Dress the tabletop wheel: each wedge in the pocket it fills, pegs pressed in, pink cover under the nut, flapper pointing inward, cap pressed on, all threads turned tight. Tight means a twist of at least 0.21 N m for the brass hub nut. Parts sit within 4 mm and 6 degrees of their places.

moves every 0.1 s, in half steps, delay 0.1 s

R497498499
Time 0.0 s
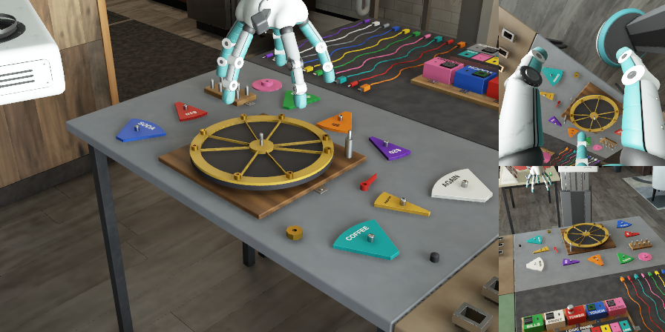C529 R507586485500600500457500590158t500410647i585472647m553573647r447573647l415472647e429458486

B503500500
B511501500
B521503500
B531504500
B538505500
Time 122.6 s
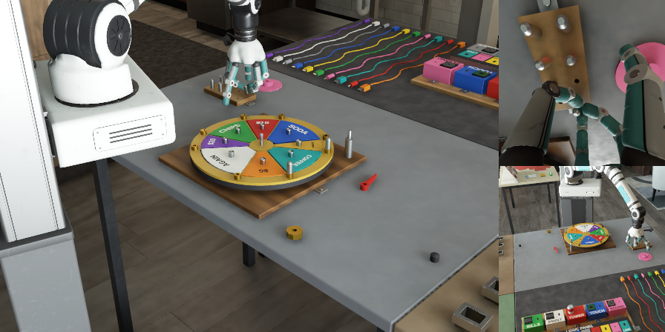C529 R495667666500600500594500466006t500489633i589471645m505506631r492512634l411471645e463546588

R503500501
R503500501
R501498502
R500500500
hold
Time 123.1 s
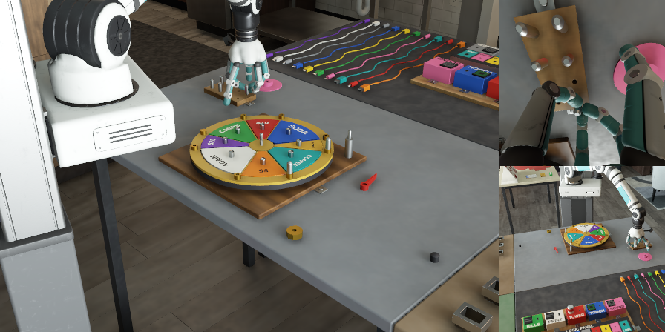C529 R496668667500600500594500466006t500488633i589471645m505506631r492511634l411471645e464547589

R499502498
hold
R498500496
hold
hold
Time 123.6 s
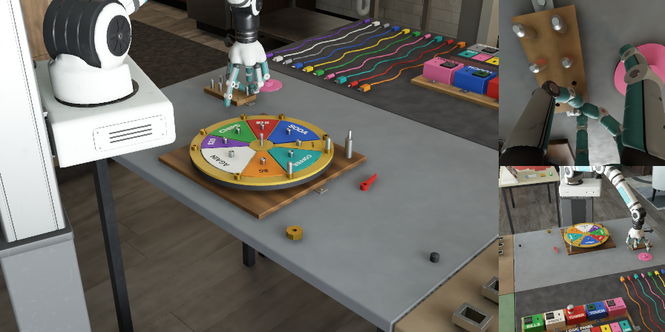C529 R496669667500600500594500466006t500488633i589471645m505506631r492511634l411471645e464548589

hold
R501498497t500502499r502496498
Rt500500501r500499500
Rt500499500m500501500r500501500
Rm501501500r499501500
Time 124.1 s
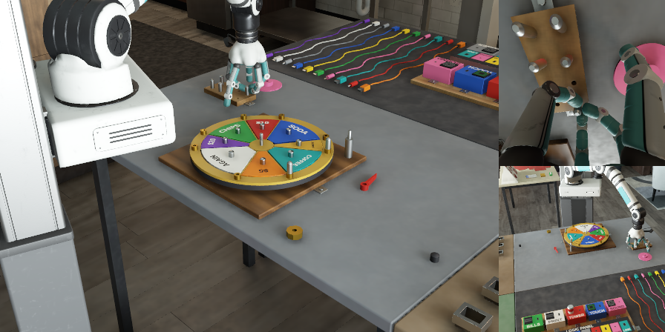C529 R496669667500600500594500466007t500488633i589471645m505506631r492512634l411471645e464548589

Rt500498499m501502500r499501499
Rm501502500r499502500
Rt500495500i502500499m503505501r497504500l498500499
Rt500494500i511496494m505506501r497504499l488496493
Ri516495491m504506502r498502499l484495490
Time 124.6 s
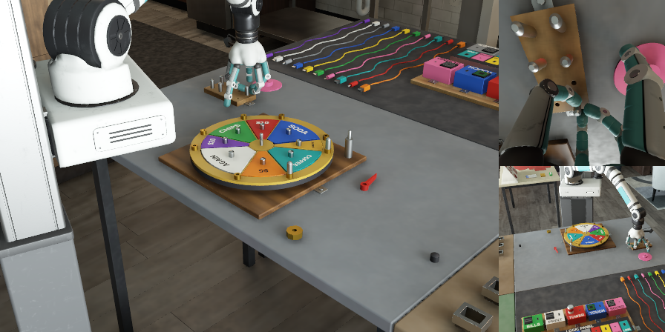C529 R496669667500600500594500466016t500483633i592470644m508511631r490515634l408470644e464548589

Rt500498500i515495490l484495489
Ri512496491l488496491
Ri509497493l491497493
Rm501501500l494498495
Ri504499497
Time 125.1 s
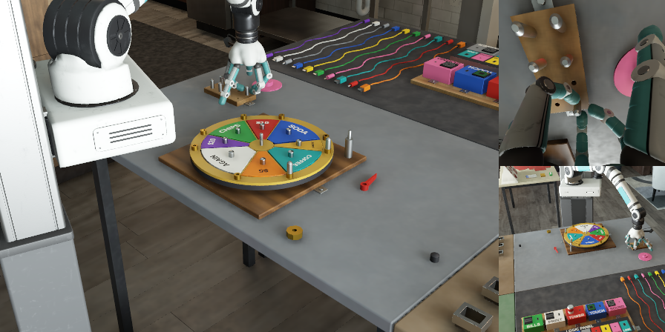C529 R496669667500600500594500466021t500481633i612464630m511514632r489516633l388464631e464548589

R499496498l499499499
R499494498l497499497
R498490496
R498482496l498499498
R499468498
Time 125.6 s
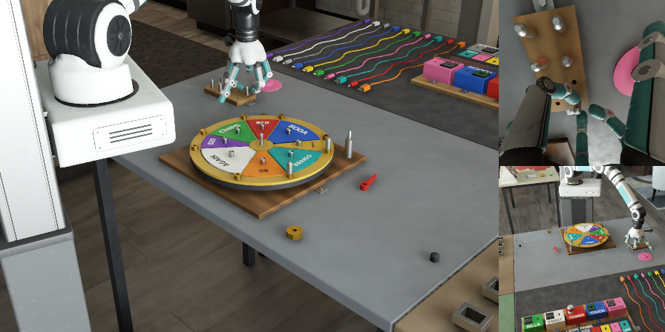C529 R496667667500600500594500466022t500481633i613463629m511515632r489516633l388464630e464547588

R499456498
R499448498l499500499
R498446496
R498454496
R499468498
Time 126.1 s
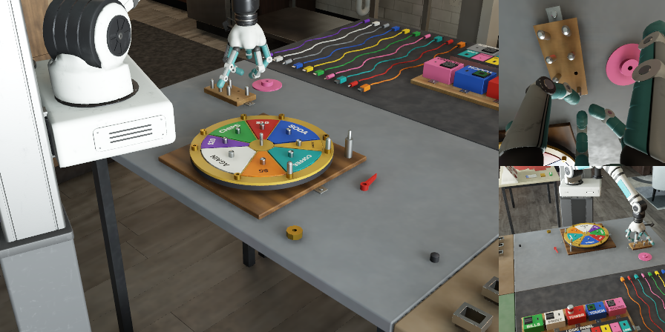C529 R496655667500600500594500466022t500481633i613463629m511515632r489516633l388464630e462539586

R499482498
R499490498
hold
Rl498499498
hold
Rt500497502i499500501m502503503r498502502l499500499
Rt500482512i493502506m510515512r490514511l506502505
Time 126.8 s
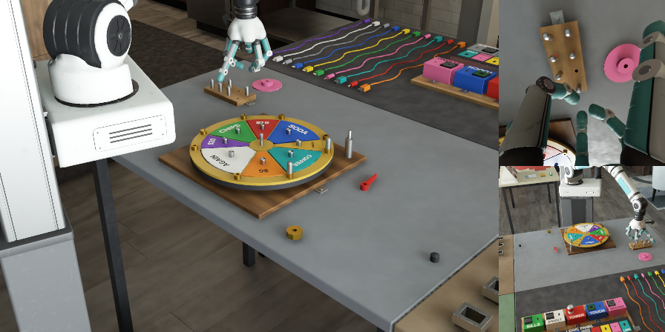C529 R496652667500600500594500466022t500481633i613463629m511515632r489516633l388463630e462538585

Rt500458517i483506512m525535518r474535517l517506512
Rt500441513i476508516m534548513r465548513l523507515
Rt500450503i479507512m532544503r468544503l519506510
Rt500466497m521529497r479529497
Rm510514496r490513496
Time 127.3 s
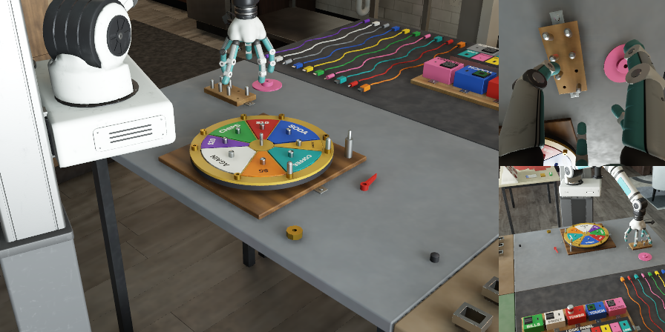C529 R496652667500600500594500466143t500420649i589471645m546564650r453564649l413472648e462538585

Rm504505498
hold
R500498496t500507500i496501501m498497500r502498500l503501500
R503498496t500510500i493502500m496494500r504495500l506502500
R506498495t500511500i490503500m494492500r506492500l509503500
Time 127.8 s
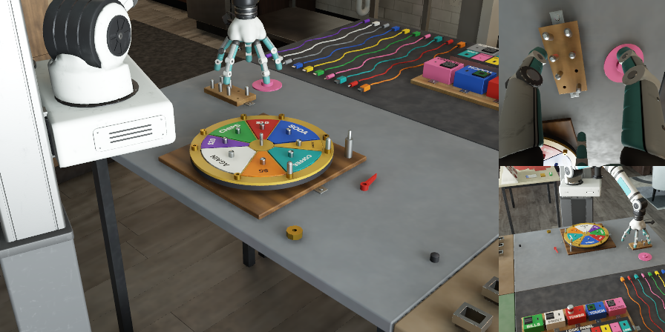C529 R496652667500600500594500466158t500414647i584473647m551571647r448571647l416473647e462538585

R510498493t500509499i490503499m494492499r506492499l510503499
R513498491t500507499i490503499m494492499r506492499l510503499
R515500490t500505500i490503500m494492500r506492500l510504500
R515500490t500504500i490503500m494491500r506491500l510504500
R514500493t500505500i489504500m493491500r507491500l511504500
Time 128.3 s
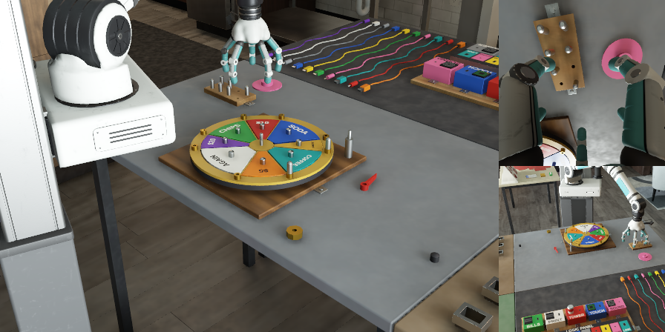C529 R499653666500600500594500466129t500426647i569478646m542558647r457559647l431478646e464538584

R514500493t500507500i489504500m493491500r507491500l512504500
R513500491t500508500i489504500m493491500r507491500l512503500
R513500491t500508500i489504500m493491500r507490500l512503500
R515500490t500508500i488504500m493490500r507490500l511503500
R515500490t500508500i489504500m493490500r507490500l511504500
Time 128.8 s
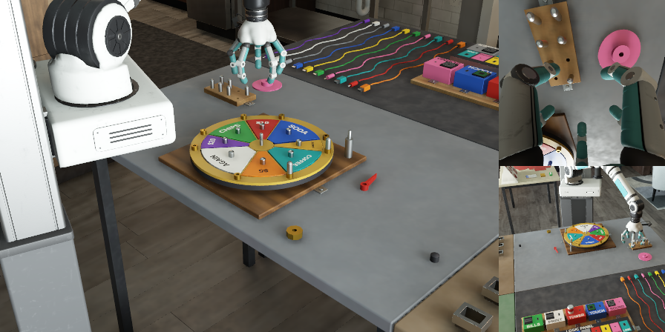C529 R503654664500600500594500466100t500437647i553483646m532545647r467545647l448483646e466539584

R513500491t500509500i489503500m493490500r507490500l511504500
R514500493t500509500i489503500m493490500r507490500l511504500
R514500493t500510500i489503500m493490500r507490500l511504500
R513502491t500511500i489504500m493490500r507490500l511504500
R515500490t500511500i489504500m493490500r507490500l511504500
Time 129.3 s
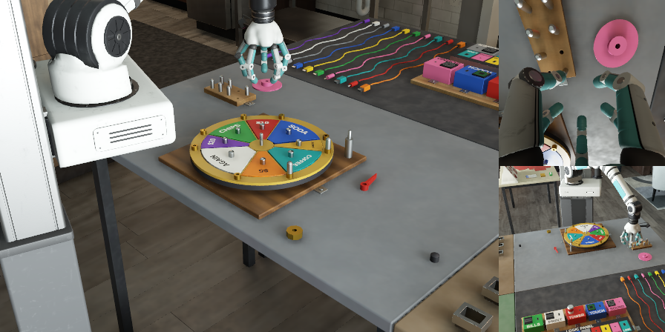C529 R508654663500600500594500466068t500450647i537488647m522531647r477531647l463488646e468540583

R515500490t500511500i489504500m493490500r507490500l511503500
R513500491t500511500i488504500m493490500r507490500l511503500
R514500493t500512500i488504500m493490500r507490500l512504500
R514498493t500512500i492502500m496495500r504495500l507502500
R515498490t500512500i495502500m496495500r504495500l505502500
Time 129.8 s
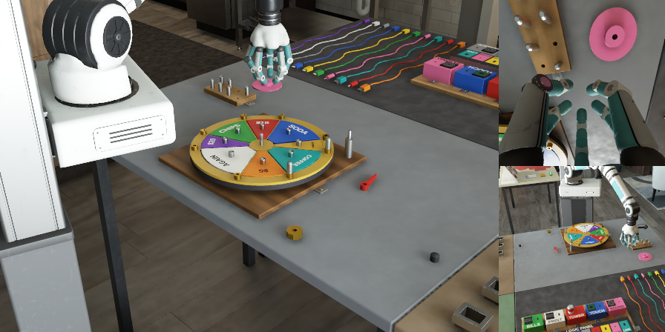C529 R512655661500600500594500466034t500468647i521493647m513518647r487517647l479493647e471540583

R515498490t500511499i496501499m498497499r502497499l504501499
R513498491t500503499m498497499r502497499
R508498494t500504498i492503496m495493496r505493496l509503496
R504498496t500502500i499500500m500499500r501500500l501500500
Rt500503501
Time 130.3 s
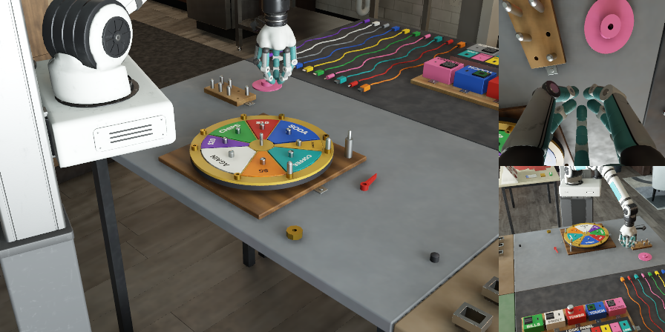C529 R515655659500600500594500466017t500479646i514495645m508512645r491512645l486495645e472541582

Rt500503501l497499502
Rt500501500i499500500m499499500r500499500l501501500
Rt500504498i494502497m496495497r504494497l506502497
R499498498t500501500i501500500m500501500r499500500l499500500 B497502500
B490509500
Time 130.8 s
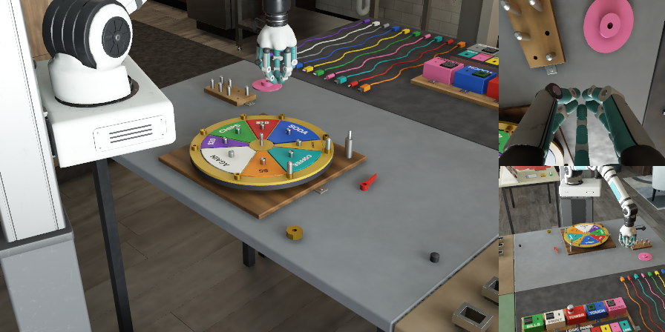C529 R515655659500600500594500466012t500483645i512496645m508510645r493510645l488496645e472541582

B481518499
B474525499
B471527500
B473524500
B479518499
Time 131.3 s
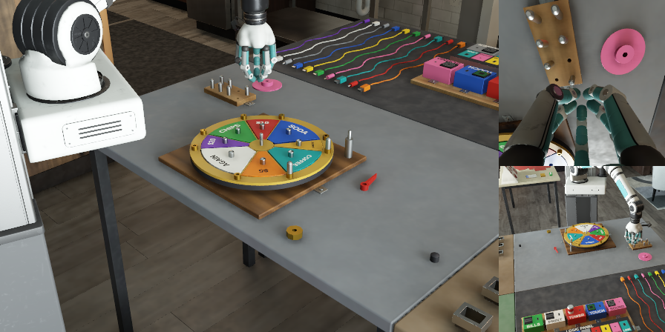C529 R498655665501600500594499466017t500483647i516495646m509513646r490513646l484495646e455541587

B490509499
hold
hold
hold
hold
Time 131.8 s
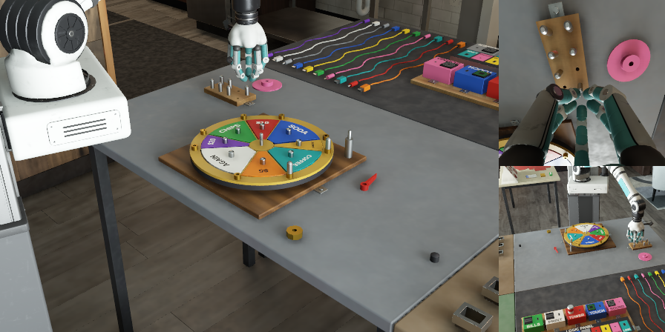C529 R496655665500600500594500466017t500483647i516495646m510513646r490513646l484495646e452541588

hold
hold
hold
R498514496
R495530498
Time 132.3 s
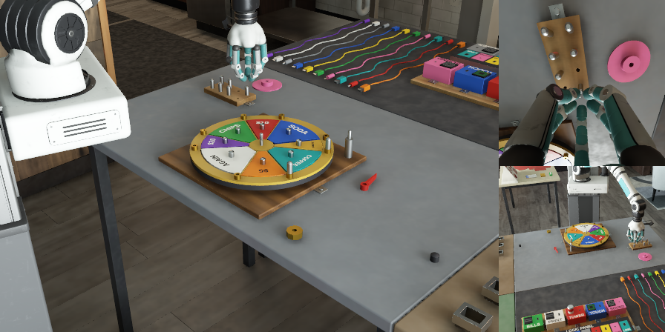C529 R496657666500600500594500466017t500483647i516495646m510513646r490513646l484495646e452542589

R495538498
R497536499t500502500i499500500m499499500r501499500l501500500
R498526496t500505500i496501500m497496500r503497500l504501500
R498514496
Rt500505500i496501500m497496500r503496500l504501500
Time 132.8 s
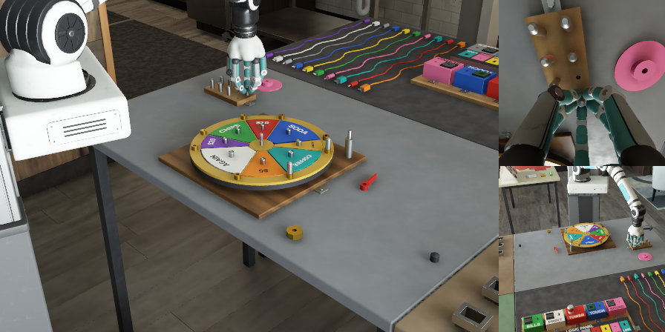C529 R495665666500600500594500466011t500486647i514495646m508511647r492512647l486495646e453547590

R499500498t500505500i496502500m497496500r503496500l504502500
Rt500500499i496502500m500499500r500499500l504502500
Rt500499499i495502500m500500499r500500499l501500500
Rt500504498i497501498m497495497r503496497l504501498
Rt500509496i491503494m493490494r507491494l509503494
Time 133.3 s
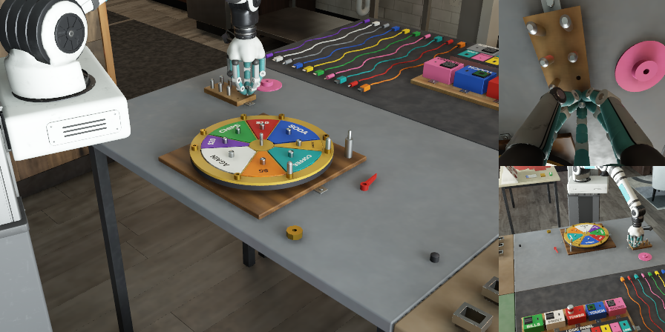C529 R495665666500600500594500466010t500487647i511496648m507511647r492511647l488496647e453547590

Rt500513494i486504490m490486491r510486491l515505491
Rt500513494i485505490m490485490r511485490l516505490
R500488496r510486490
R503474492t500512493
R511464477
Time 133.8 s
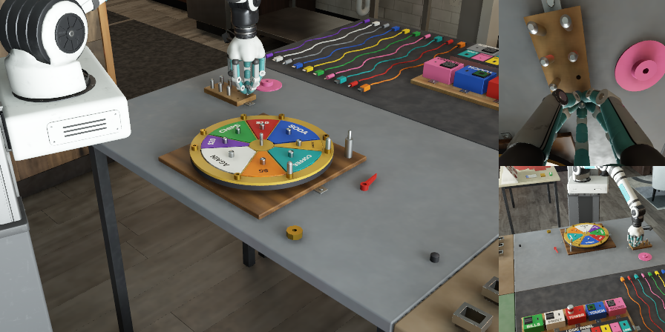C529 R495663665500600500594500466006t500489647i510497646m506509647r493509647l489496647e453545590

R525462452
R539464427
R552470407
R557474395
R558476393
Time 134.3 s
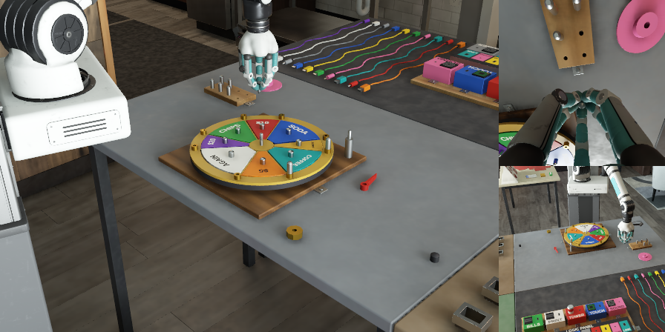C529 R506655645500600501594500466006t500489647i510497646m506509647r493509647l489496647e458531579

R558480393
R558484393i487504492m489486489r510486490
R559488394
R559490394
R558494393
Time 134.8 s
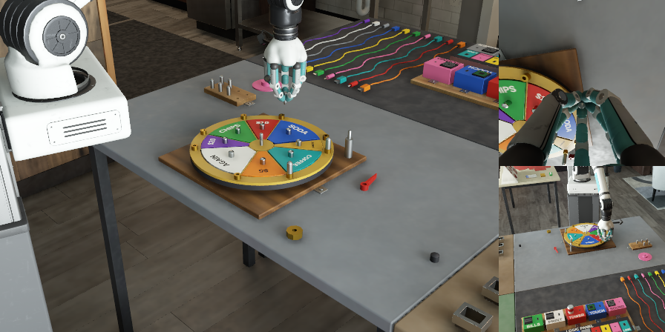C529 R523652616500600501594500466006t500489647i510497646m506509647r493509647l489496647e465522564

R558496393
R558500393
R557500395
R552502407
R539506427
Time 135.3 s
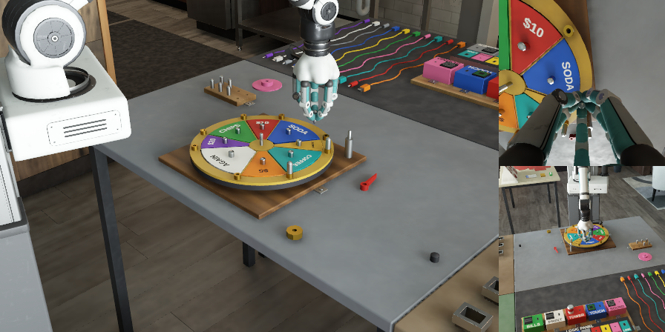C529 R538652589500600501594500466006t500489647i510497646m506509647r493509647l489496647e473520551

R523506453
hold
R500498496t500513492i488504492m490485488l514505491
hold
hold
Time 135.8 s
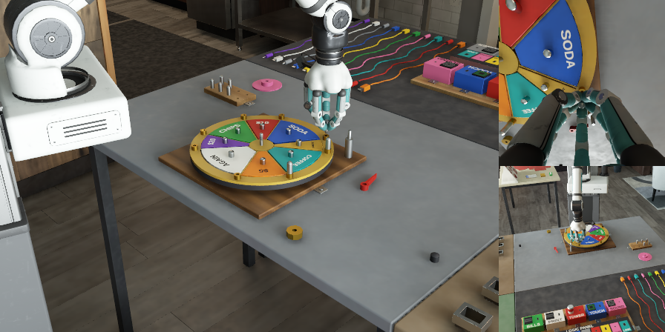C529 R541653583500600500594500466006t500489647i510497646m506509647r493509647l489496647e474521549

hold
R500502500t500515491i486504491m488483487r512484487l517505489
R500508500t500518488i482506488m486480483r515480483l521507486
R500514500i481506487m485479482l521507485
R499518498t500519488
R499522498
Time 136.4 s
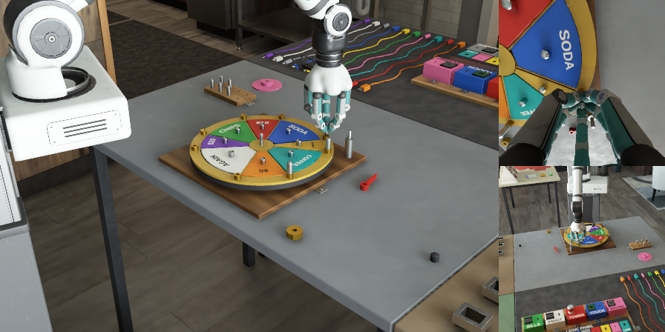C529 R541655583500600500594500466006t500490646i510497646m506509647r494509646l489497646e475522549

R499528498
R499524498
R499518498t500517490i479507485m486480484l522507485
hold
hold
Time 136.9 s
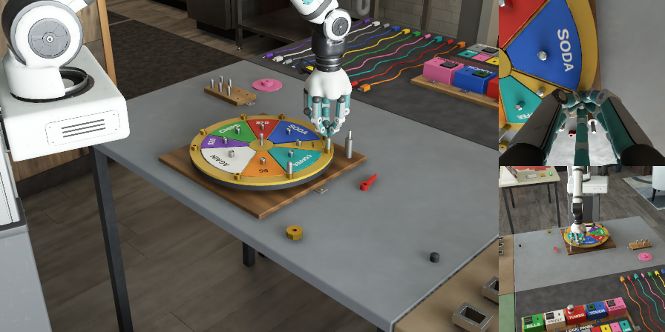C529 R541657583500600500594500466005t500489647i510497646m506509646r494509646l489497646e476524550

R499512498t500509495i489504493m492489493r508490493l512504493
R499504498t500501500i499500500m499500500r501500500l500501500
R499502498t500499500i501500500m500501500r500501500l499500500
R499500498
R499498498t500500499i501500499m501500499r500500499l500500499
R499492498t500499499m501501499r500500499l500500499
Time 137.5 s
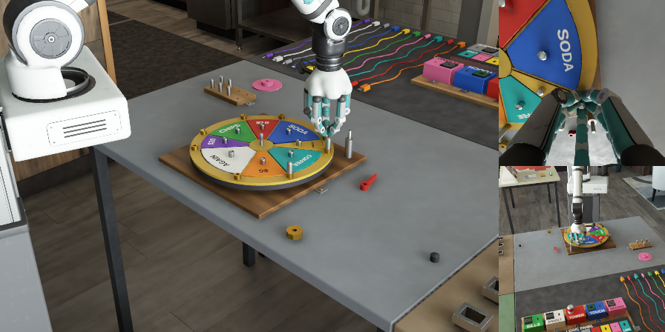C529 R542657583500600500594500466010t500487647i512496646m507510647r492511647l487496647e476523550

R499480498t500496499i504499499m503503499r498503499l497499499
R499470498i503499500r498503499l497499499
R497464499m502502500l497499499
R492462506l499499500
R478464527500498500500m500501501r500500501l500500501
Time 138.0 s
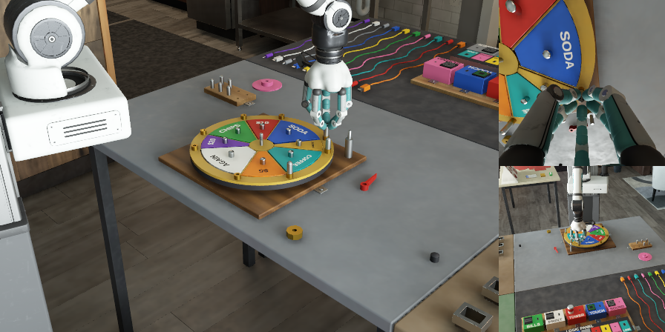C529 R541650584500600500594500466017t500483646i515495646m510513646r490514646l484495645e473519549

R462470548i501500501r500500501
R447478569500498500500
R436484583500496500500
R433488589
R433494589501496502500
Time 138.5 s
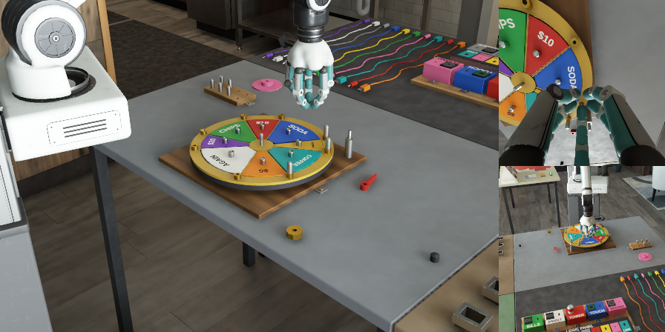C529 R529644601501600500595499468018t500483646i516495647m510514647r490514647l484495647e464515557

R433500589
R433504589500498500500
R433508589500496500500
R433512589
R435516589503496501500
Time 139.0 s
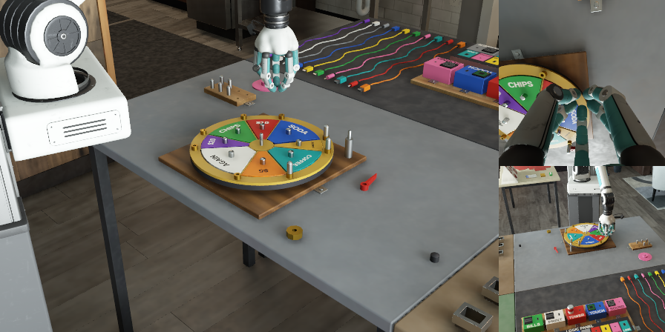C529 R511645627500600499596500471018t500483646i516495647m510514647r490514647l484495647e457519569

R435518589
R432520588502496499500
R433524589
R433526589501496502500
R436528586
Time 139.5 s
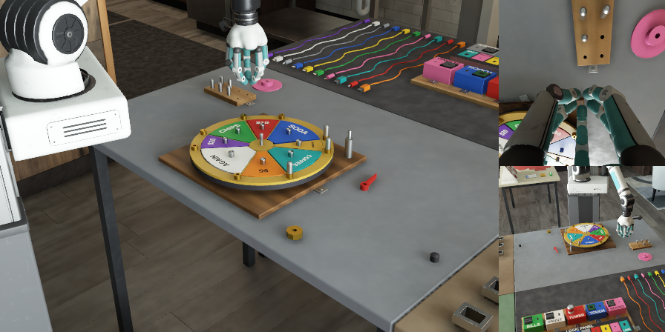C529 R493652652500600500597499474018t500483646i516495647m510514647r490514647l484495647e450529583

R447530569
R462532548502498499500
R480532523
R494532505t500501500i498500500m499498500r501498500l501500500
R499528498t500504500i495501500m497495500r503496500l505501500
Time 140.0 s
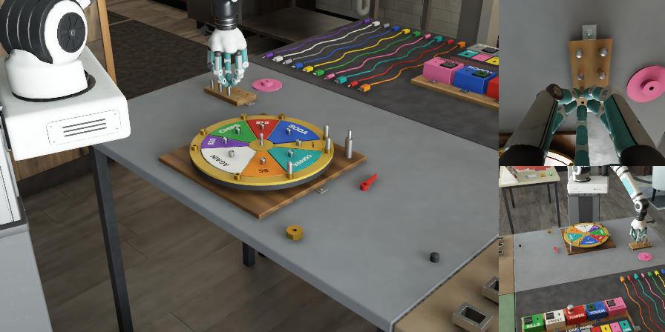C529 R482661666500600499597500476018t500483646i516495647m510514647r490514647l484495647e446540591

R501522497r503496500
R500512496t500504501i495502500m497495500r503495500l505502500
Rt500504501i495502500m496495500r503495500l505502500
R498498496t500499500i499500499m499499499r502497499l500500499
Rt500504497i493502495m495494495r504494496l507502496
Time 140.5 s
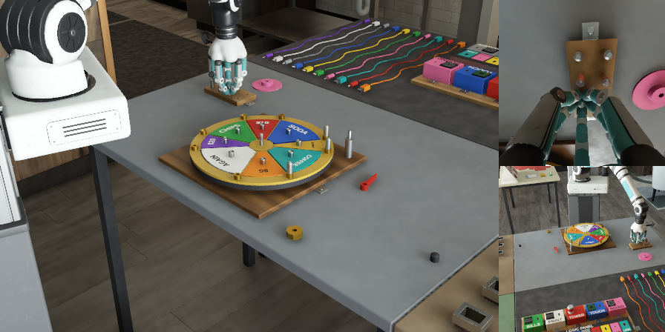C529 R482665666500600500597500476009t500487648i512496648m507510649r493510648l488496648e447542591

Rt500508494i487504491m492489491r508490491l512504492
R499498498t500512493i483506489m490486489r510487489l516506490
R499494498t500509495i487505492m492489492r508490492l513505492
R499480494t500507496i489504494m493491494r506492494l511504494
R501466484
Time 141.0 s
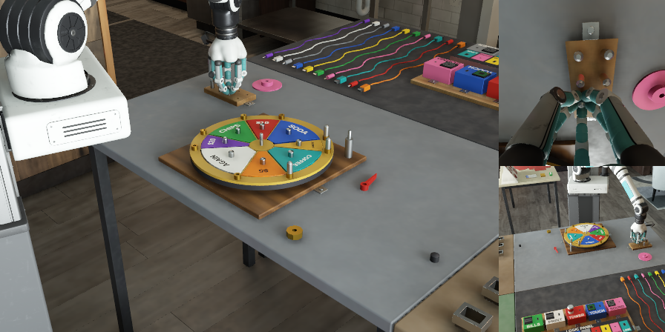C529 R482665666500600500597500476006t500488646i511496646m506509647r494509646l489496646e447541591

R502462459
R504462431
R507464403
R510466381
R508468373
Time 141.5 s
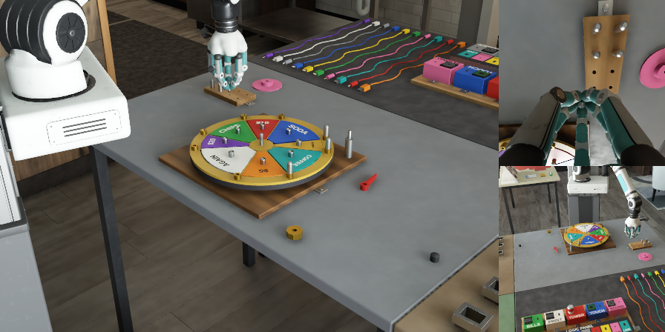C529 R484656649500600500597500476007t500488646i511496647m507509647r494509646l489496647e447522579

R508470373t500508496i488505493m492489493r507490493l512503493
R508476373t500509495i486505491m492488491r508489492l514504491
R508478373t500510494i485505490m491487490r509488491l515504490
R508482373
R508484373i485505491
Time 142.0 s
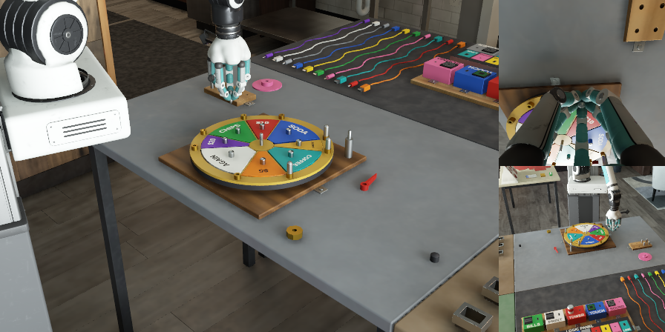C529 R486649615500600501597500476006t500488646i511496646m506508647r494509646l489496646e447506561

R508488373
R509492375
R509496375
R509500375
R508504373
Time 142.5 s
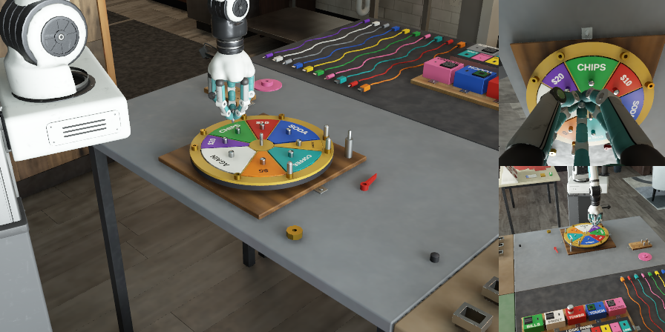C529 R488647580500600501597500476006t500488646i511496646m506509647r494509646l489496646e447497544

R510510372
R510514372
R508518377
R506518401
R506516428
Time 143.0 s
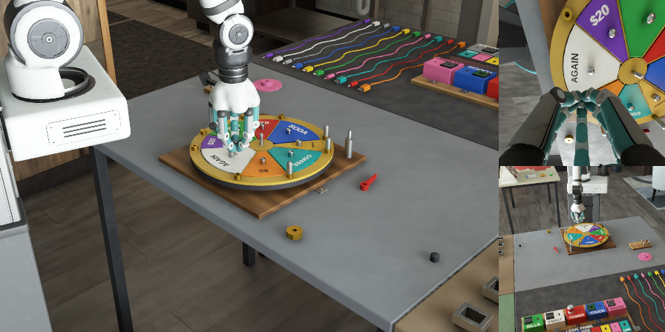C529 R490651547500600501597500476006t500488646i511496646m506509647r494509646l489496646e451496531

R504508462
R501502488
hold
hold
hold
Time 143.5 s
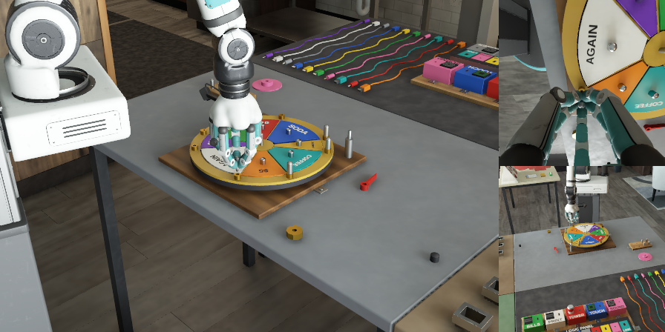C529 R491653540500600500597500476006t500488646i511496646m506509647r494509646l489496646e452496529

hold
R499500498
hold
hold
hold
R499504498t500514491i479507486m488483486r512483486l521506486
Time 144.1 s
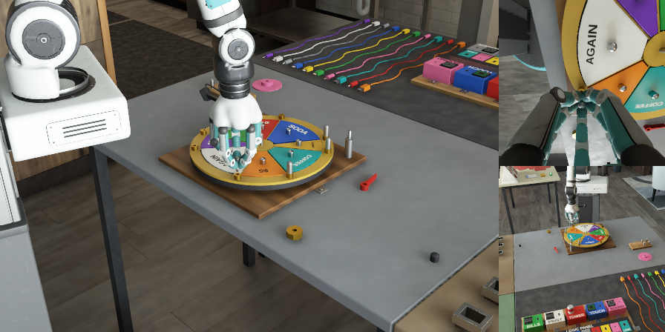C529 R491653540500600500597500476006t500488646i511496646m506509647r494509646l489496646e453497529

R499510498t500515491i478507485m487481485r512482485l522506485
R501516497r513481485
R501518497
R499522498t500514491i480507486m488483486r511484487l520506486
R499528498t500515491i478508485m487482485r512482486l522507485
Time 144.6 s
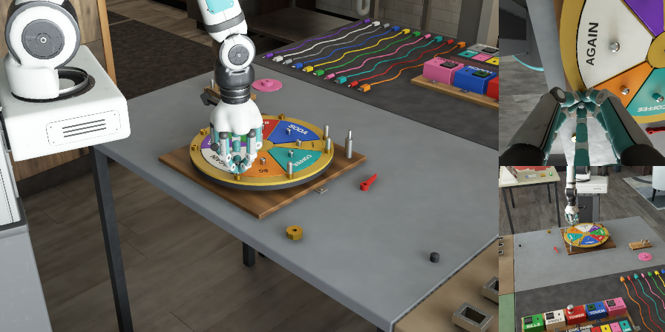C529 R491656540500600500597500476005t500488646i510496646m506508646r494508646l490496646e456499530

R499524498i478508484m486481484r513482485l522508485
hold
hold
R499512498t500508496i488504493m493490493r507491493l512504493
R499504498t500499500i499500500m500499500r500499500l501500500
R499502498i501500500m500501500r499500500l499500500
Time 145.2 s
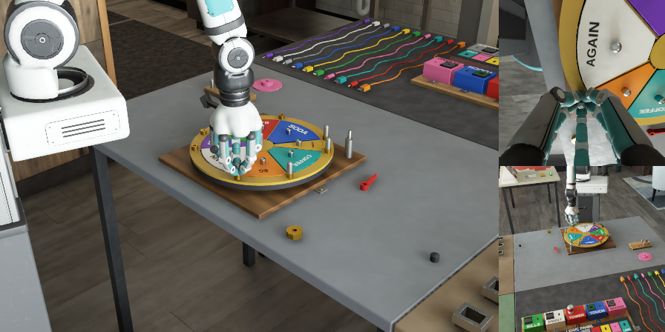C529 R491657540500600500597500476006t500488646i510496646m506508646r493508646l489496646e456499530

R499500498r500500499
R499498498t500500499i500500499m500501499r500501499l500500499
R499494498t500499499i501500499m501501499l500500499
R499484498t500498499i502499499m502502499r499502499l498499499
R499474498t500498500r499502500
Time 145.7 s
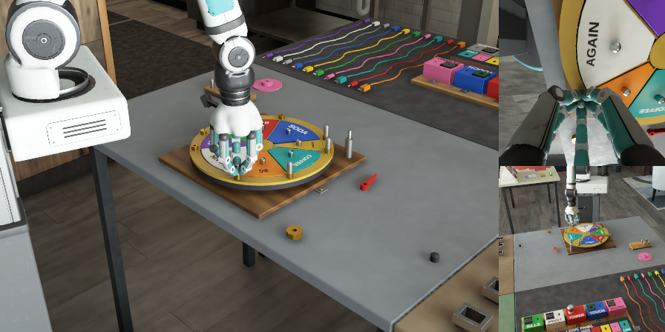C529 R491656540500600500597500476010t500485646i513495646m507510646r492510646l487495646e455498530

R499468503m501501500
R496464511i502500501m501502501r499502501
R493466535m501502501r499502501l499500501
R491472563500502500500i502500501
R489478590t500500501l499501501
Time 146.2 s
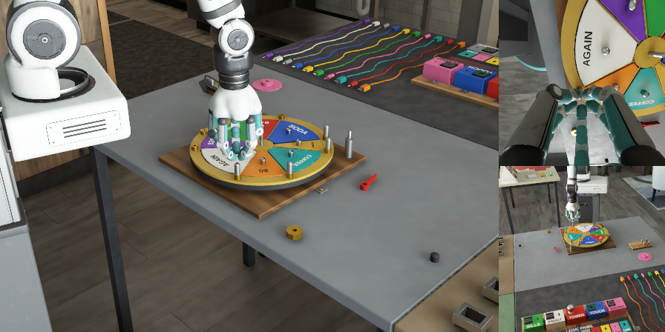C529 R490648546500600500597500476015t500483646i515495646m509512646r491512646l485494646e446494531

R487482609500502500500m501501500
R487486616
R485488617503502501500
R485492617503504501500
R485498617
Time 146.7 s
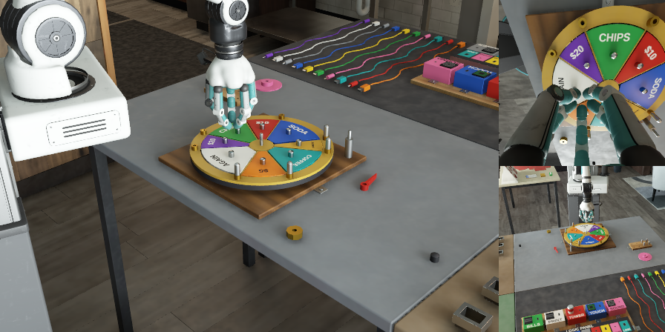C529 R487643576501600499596499473017t500483647i516494647m510513646r491513646l484495647e443496544

R487502616503502501500
R486504614503502501500
R486506614503504501500
R485508617
R485512617500502500500
